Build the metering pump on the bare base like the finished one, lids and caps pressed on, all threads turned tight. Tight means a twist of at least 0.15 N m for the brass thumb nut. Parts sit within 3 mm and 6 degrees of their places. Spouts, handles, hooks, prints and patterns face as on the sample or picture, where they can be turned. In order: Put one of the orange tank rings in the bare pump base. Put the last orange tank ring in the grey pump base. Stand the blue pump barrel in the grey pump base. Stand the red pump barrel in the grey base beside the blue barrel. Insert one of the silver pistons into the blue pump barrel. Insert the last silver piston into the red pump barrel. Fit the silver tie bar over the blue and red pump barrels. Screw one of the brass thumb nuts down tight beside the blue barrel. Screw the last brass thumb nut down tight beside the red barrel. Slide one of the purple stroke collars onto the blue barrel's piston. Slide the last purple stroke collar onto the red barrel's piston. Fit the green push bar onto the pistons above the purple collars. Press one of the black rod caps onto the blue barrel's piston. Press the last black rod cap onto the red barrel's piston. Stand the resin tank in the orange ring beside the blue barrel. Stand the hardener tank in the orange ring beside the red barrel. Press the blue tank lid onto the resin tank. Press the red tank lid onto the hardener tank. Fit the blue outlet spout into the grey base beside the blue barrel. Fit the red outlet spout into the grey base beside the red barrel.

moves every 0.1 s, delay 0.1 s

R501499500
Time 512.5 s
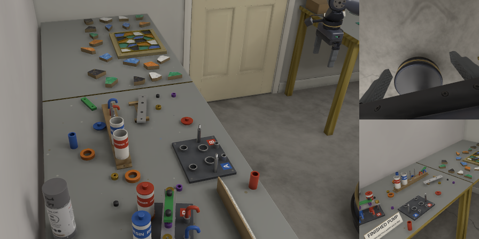C535 R642663586500600500482500598110e725611572

B501500500
B505499500
B511498500
B517497500
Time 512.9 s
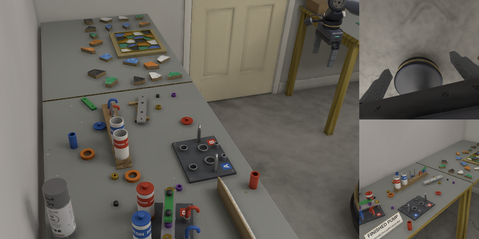C535 R640662586500600500482500598110e723611572

B523497501
R500500500 B528496501
B533495501
B537494501
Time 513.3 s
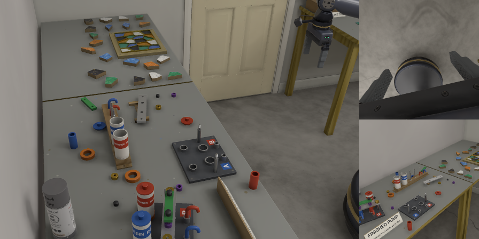C535 R628663584500600500482500598110e711611570

B542494501
B547493501
B551492501
B555492501
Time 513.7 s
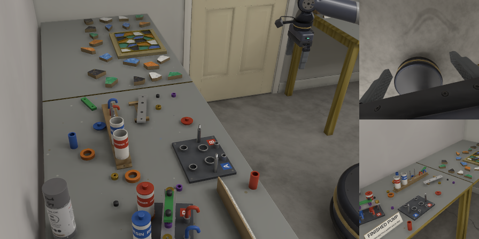C535 R608663580500600500481500598110e691611567

B559491501
B561491501
B564490501
B567490501
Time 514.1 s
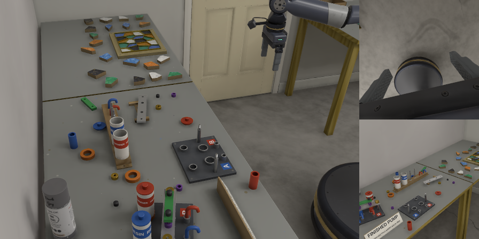C535 R582663575500600500481500598110e665611562

B569490502
B572489502
B571489501
B573489501
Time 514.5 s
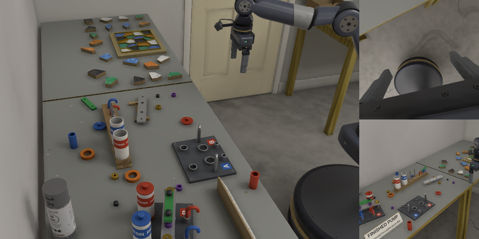C535 R551663570500600500481500598110e634611557

B574489502
B573489502
B572489501
B572489501
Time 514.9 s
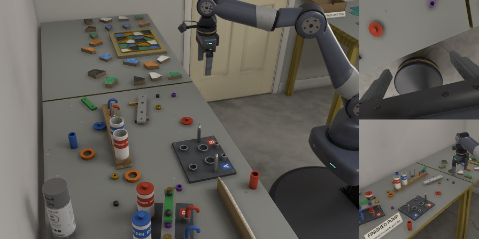C535 R519663564500600500480500598110e602611551

B570490502
B569490502
B566490501
B564490501
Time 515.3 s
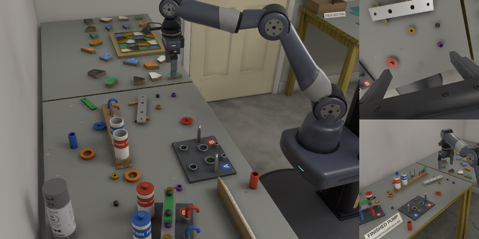C535 R489663558500600500480500598110e572611546

B561491501
B558491501
B554492501
B549493502
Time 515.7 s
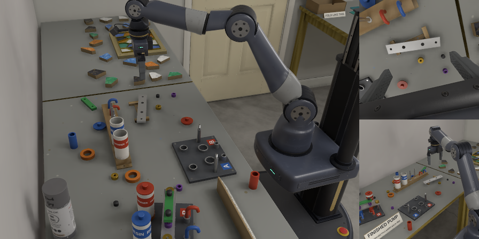C535 R461663552500600500479500598110e547611541

B545493501
B541494501
B537494501
B531495501
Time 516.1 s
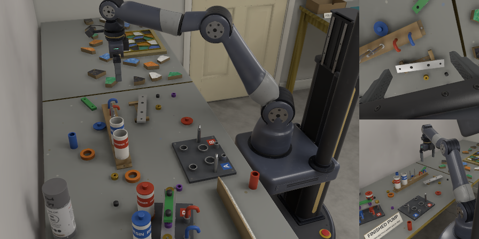C535 R445663549500600500479500598110e529611537

B526496500
B521497500
B515498500
B509499501
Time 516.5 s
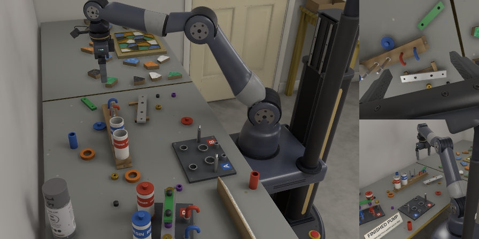C535 R436663547500600500479500598110e519611536

B504499500
hold
hold
hold
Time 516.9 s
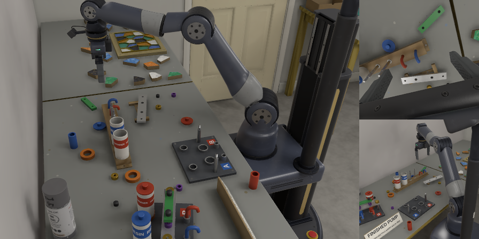C535 R435663547500600500479500598110e518611536

R501499500
R501495500e500495500
R501487500e500488500
R501482500e500482500
R501483500e500482500
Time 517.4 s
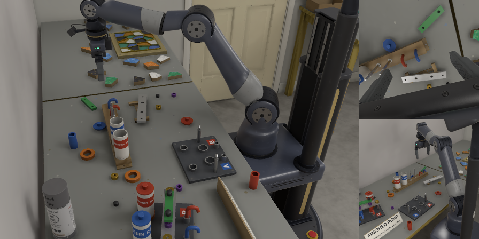C535 R435659547500600500479500598110e518607535

R501488500e500488500
hold
hold
R501498500
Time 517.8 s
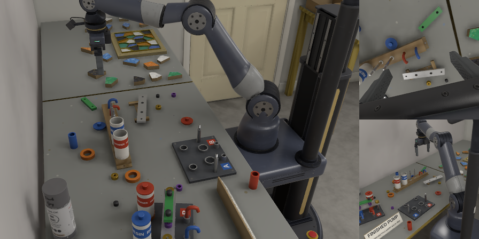C535 R435655547500600500479500598110e518604535

R501496500e500497500
R501495500e500496500
R500496501e500496500
R500496501e500496500
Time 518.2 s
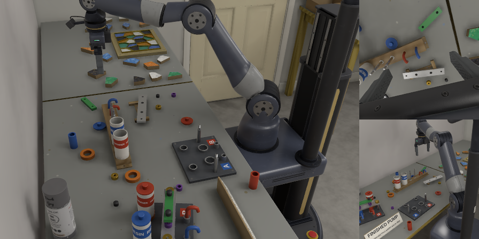C535 R435654547500600500479500598110e518603536

R501495500e500495500
R501494500e500495500
R501494500e500495500
R501495500e500496500
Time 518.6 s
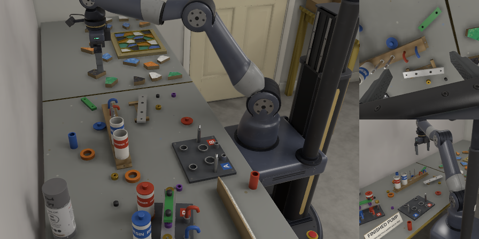C535 R435652547500600500479500598110e518601536

R501495500e500496500
R501495500e500496500
R501496500e500497500
Re500498500
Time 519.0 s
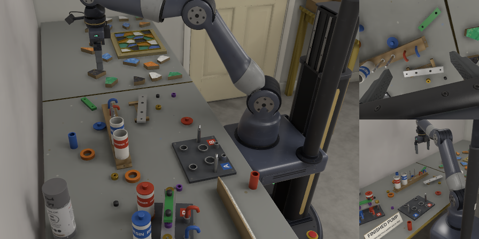C535 R435650547500600500479500598110e518599536

R501498500
hold
hold
hold
B494500498
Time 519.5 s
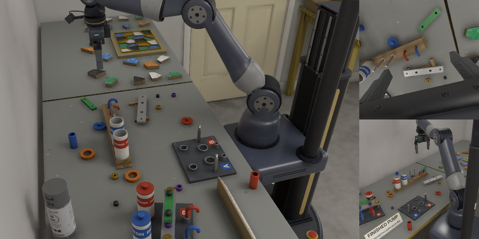C535 R435650547500600500479500598110e518599536

B485500494
B480501491
B485501494
hold
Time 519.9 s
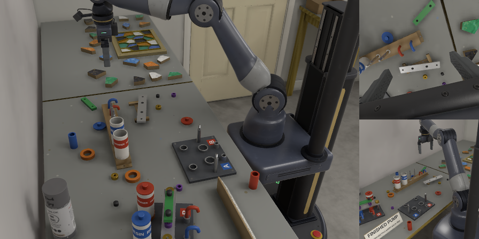C535 R442650552500600500481500598110e525599539

hold
hold
hold
hold
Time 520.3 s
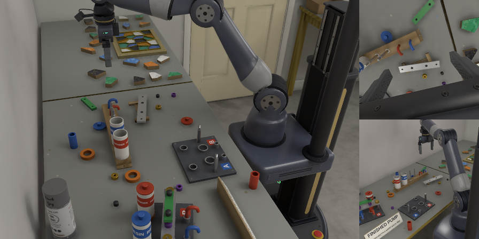C535 R442650552500600500481500598110e525599539

hold
R501494500e500495500
R501486500e500487500
R501478500e500481500
R501474500e499480500
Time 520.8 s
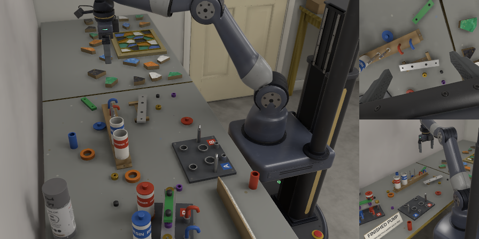C535 R442644552500600500481500598110e525594539

R501475500e499480500
R501479500e500480500
R501480500e500480500
R501481500e500480500
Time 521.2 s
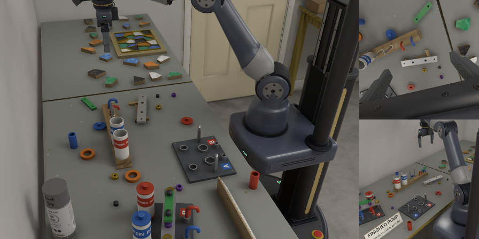C535 R442635552500600500481500598110e524585539

R501481500e500480500
R501485500e500480500
Re500487500
hold
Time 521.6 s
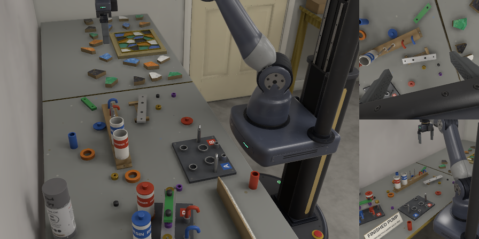C535 R442629552500600500481500598110e525578539

hold
hold
hold
R503503492500503500460
R506509481500506500460
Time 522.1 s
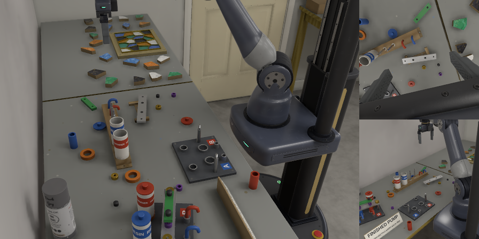C535 R442630550500600500483500598107e525577538

R510516468500509500460
R514521458500512500460
R515524453500513500500
R515524453500513500500
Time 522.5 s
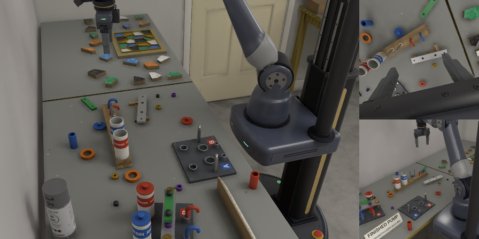C535 R446637536500600500496500600075e531572531

R515525452500514501500
R515524453500514501500
R515524453499514500500
R515524453499513500500
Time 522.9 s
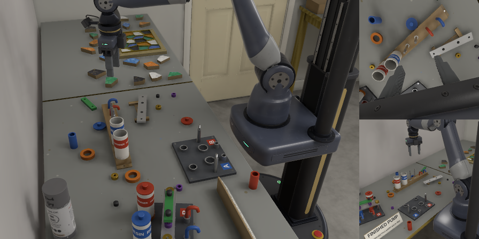C535 R453648516500600501517499599058e535570523

R515524453499513500500
R514524453500514500500
R514525453500514500500
R514524454499513500500
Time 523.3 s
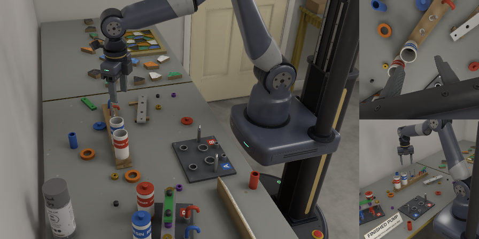C535 R460661492500600501539499592058e535571515

R514524457499514500500
R513526459499514500500
R512532462500512500500
R511536464500509500500
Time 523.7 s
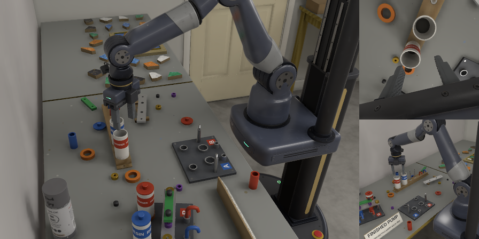C535 R465671476500600500555500583058e533575506

R511540466499508500500
R510540469499508501500
R508533478500507501500
R505523488500504500500
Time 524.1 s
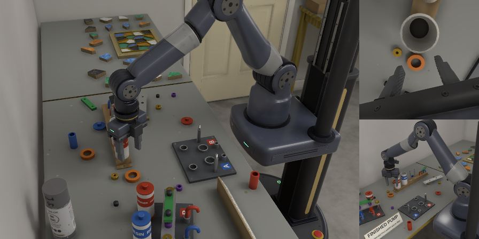C535 R470690461500600501566500575058e529582496

R502511496
R500503499499500500500
hold
hold
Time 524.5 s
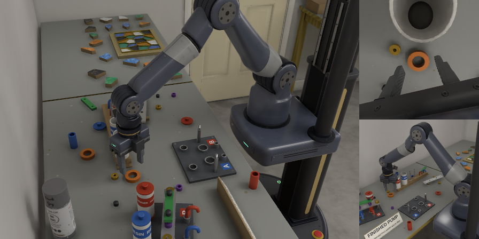C535 R471693459500600500567500574058e527583495

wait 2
R501498502
hold
R501498501
R501499501
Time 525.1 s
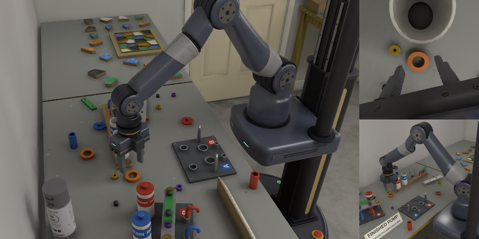C535 R471693460500600500567500574058e528583495

R501499501
hold
R501504499
R501512497
R502518496
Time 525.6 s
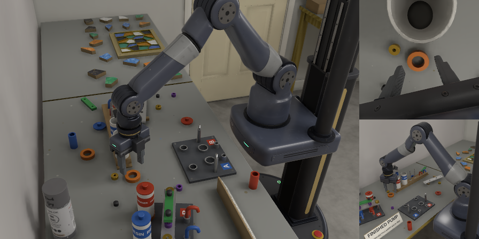C535 R471696459500600500567500574058e527584494

R501519498
R501515500
hold
hold
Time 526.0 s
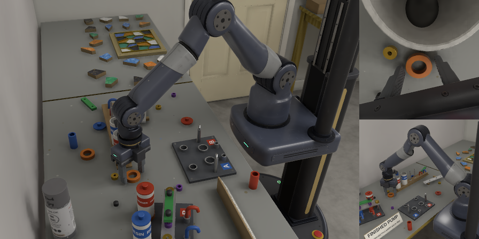C535 R471702458500600500567500574058e525587493

R501499501500501500481
hold
hold
hold
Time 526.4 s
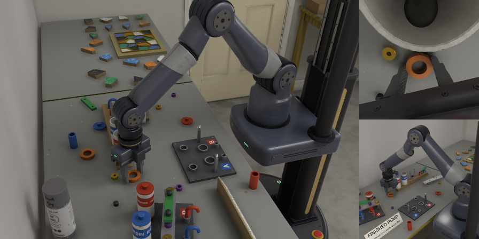C535 R471702458500600500568500574045e525587493

hold
R500499501499500500493
hold
hold
R501499500
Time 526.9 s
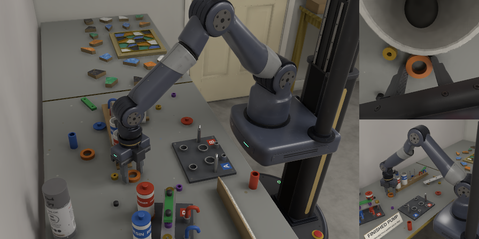C535 R471702458500600499568500574045e525587493

hold
hold
R500496501
R500491501
R501485501
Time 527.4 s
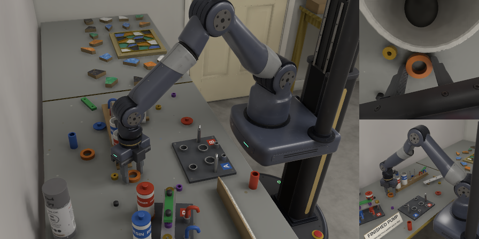C535 R471700458500600499568500574045e525587493

R502481501500499500500
R506480502500496500500
R512482503500493500500
R519489504500488500500
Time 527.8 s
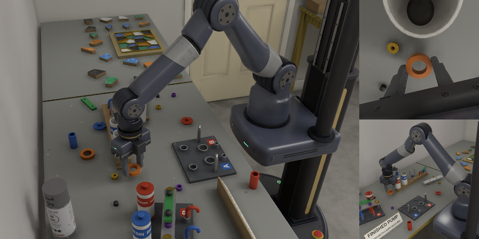C535 R474692459500600499563500577045e529582495

R524496505500484500500
R526499505500483500500
R527500505500482500500
R528500505500482500500
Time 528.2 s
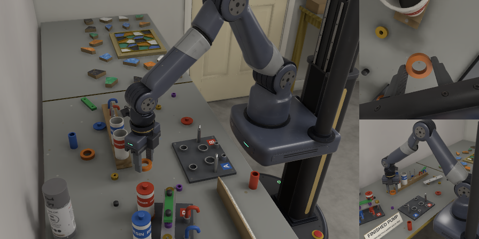C535 R484692461500600500542500591045e536576497

R528500505500482500500
R528500506500482499500
R528500506500482499500
R527500505500482500500
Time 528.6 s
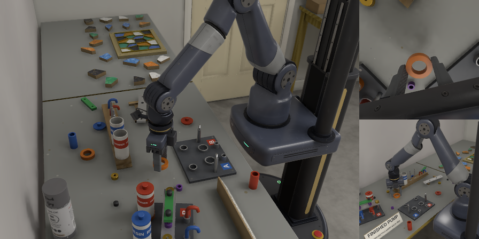C535 R495692463500600500519500598045e542572499

R527499505500482500500
R527499505500482500500
R527500506500482500500
R525500505500482500500
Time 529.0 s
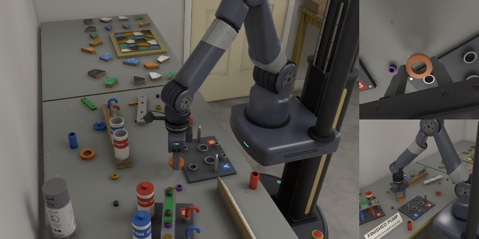C535 R507692465500600500491500600045e548568500

R522501504500483499500
R518505503500488499500
R513508503500494500500
R507505502
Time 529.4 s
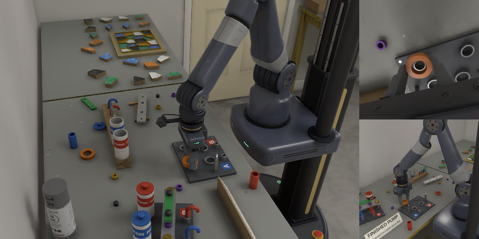C535 R515694467500600500471500596045e551567500

hold
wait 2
R500500501
hold
R500502500
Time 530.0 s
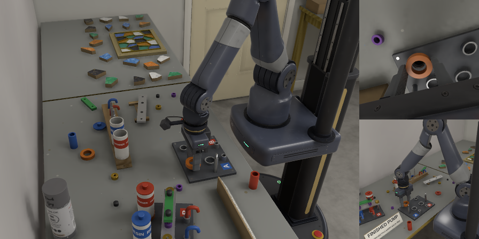C535 R516695467500600500470500595045e551567500

R500503499499500500500
R501504500
R501505501
R500505501
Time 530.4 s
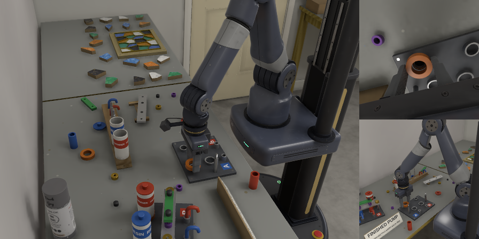C535 R517696467500600499470501595045e550568499

R500505501
R500504501
R501504501
hold
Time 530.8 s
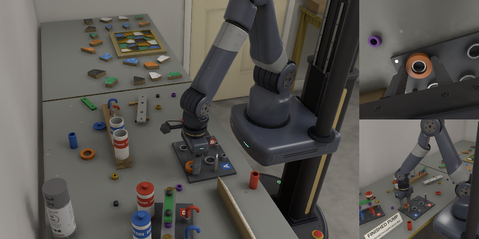C535 R516699467500600499470501595045e549569498

hold
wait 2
R500500500
hold
hold
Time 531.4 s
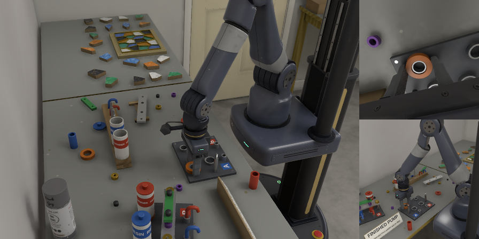C535 R517699466500600499470501595045e549569498

hold
R500500501500500500510
R500500501500500500509
hold
hold
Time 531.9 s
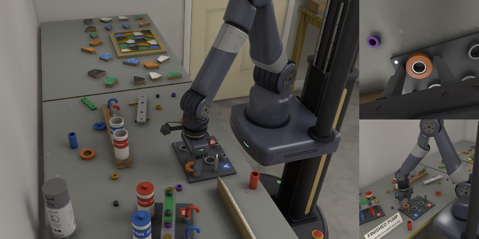C535 R516699467500600500470500595054e549569498

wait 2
R500493501
R498484501
R489476503
R477472505
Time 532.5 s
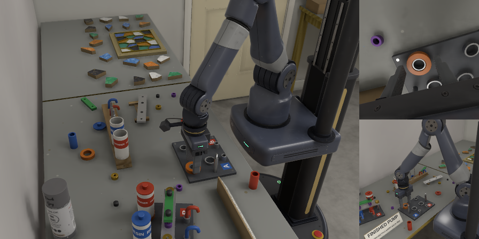C535 R513692467500600499470501595054e551567501

R465473508
R457476510500500500504
R454478511
R454478510
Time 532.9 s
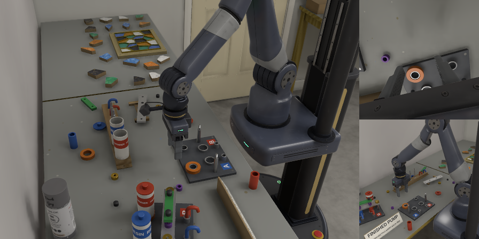C535 R497682470500600499470501595058e548567506

R455478510
R454478510
R452481511
R451485511
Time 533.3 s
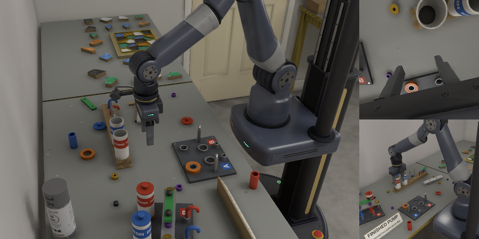C535 R476673474500600499470501595058e540570507

R452491511
R450496511
R451503511
R455511511
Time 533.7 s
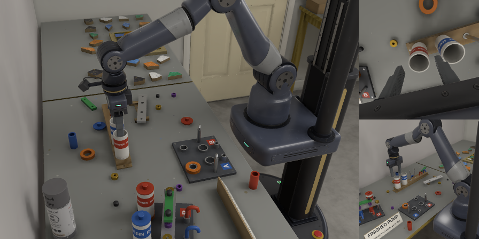C535 R455672478501600499470501595058e526579507

R461524509
R467536507
R472541506
R474539506
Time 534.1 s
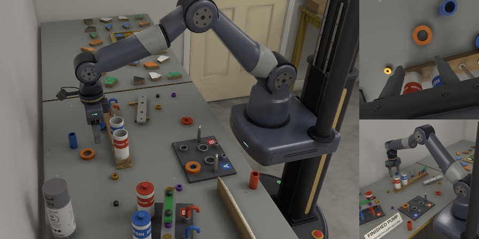C535 R439686481501600500470501595058e512594506

R480530505
R487520504500499501500
R494510502
hold
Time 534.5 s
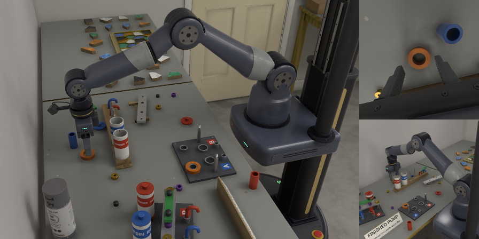C535 R432696482500600500469500595058e506603506

hold
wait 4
R501498500
hold
hold
